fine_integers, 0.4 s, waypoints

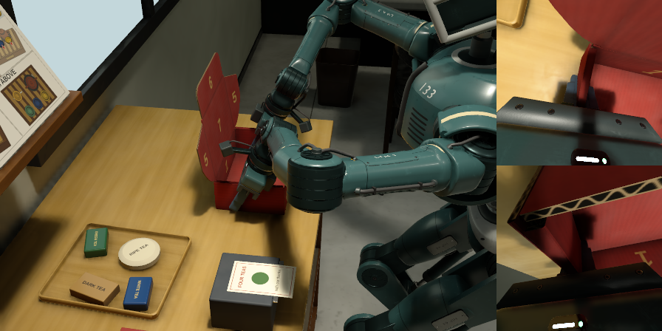R 503 -98 820, 45 1 -89, -3 100 0, 9. L 499 132 820, 46 2 -89, 3 -100 -1, 9. Base. Camera 245 1147 1644, 18 -80 -57, -98 -20 -3
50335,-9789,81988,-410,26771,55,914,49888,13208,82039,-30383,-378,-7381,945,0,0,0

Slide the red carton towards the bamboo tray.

50413,-9683,81485,-484,26652,202,655,50060,13282,81332,-30363,-514,-7435,924,2659,2448,0
